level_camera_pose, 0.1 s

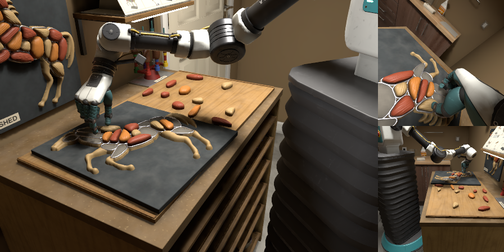R -245 402 755, -3 100 -5, -34 -5 -94, 25, tips 17 18 125, 15 73 126, 6 43 74, -10 40 66, -22 39 59. Base. Camera 471, -1 47 88, 100 1 0
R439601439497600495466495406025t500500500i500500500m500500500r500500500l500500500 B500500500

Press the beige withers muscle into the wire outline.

R440600439497600494466493406019t497506499
